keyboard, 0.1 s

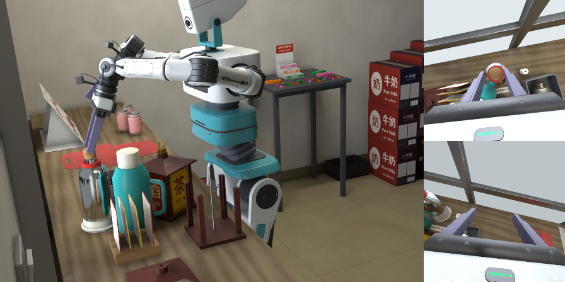R -483 438 1978, -65 68 -33, -45 0 89, 107. L -422 507 1599, -37 92 -12, -31 0 95, 54. Base. Camera 783, -2 31 95, 100 7 0

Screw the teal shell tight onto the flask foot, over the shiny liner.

L> d17 r6 s6 e1 l1 z40
